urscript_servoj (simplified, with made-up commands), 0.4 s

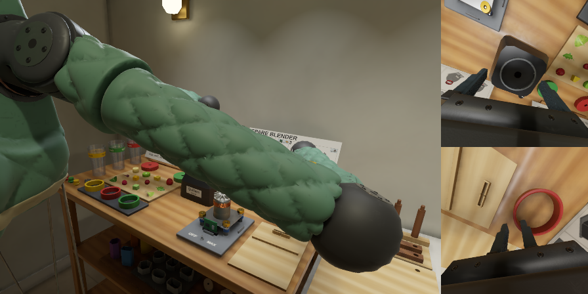R joints -23 67 14 105 -114 86 73, 530 -710 65, 0 0 -100, 90 43 0, 26. L joints 85 -5 -99 85 -95 80 -97, 646 -342 181, 0 0 -100, 13 99 0, 110. Torso joints 863. Base. Camera -314 -654 524, 93 25 -28, 27 -96 3
right: servoj([-0.3959, 1.1683, 0.2441, 1.8363, -1.9823, 1.4951, 1.2797])
right: rq_move(194)
left: servoj([1.4809, -0.0855, -1.7307, 1.4772, -1.6511, 1.4016, -1.6951])
left: rq_move(1)
set_torso([0.863])
set_base([0.000, 0.000, 0.0000])

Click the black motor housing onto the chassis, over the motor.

left: servoj([1.4740, -0.0763, -1.7447, 1.4615, -1.6558, 1.3858, -1.9108])
set_base([0.000, 0.000, 0.0001])
